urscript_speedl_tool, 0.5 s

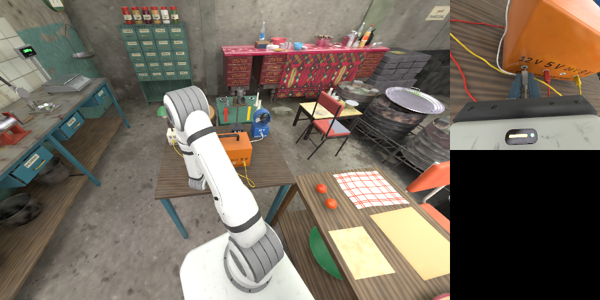R -64 704 556, 24 58 78, 86 -50 11, 12. Base. Camera 757, 0 70 71, 100 0 0

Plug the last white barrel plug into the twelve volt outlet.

speedl(in_tool([0.018, 0.001, 0.019, 0.00, 0.00, 0.00]), a=5)
rq_move(255)
set_base([0.000, 0.000, 0.000])
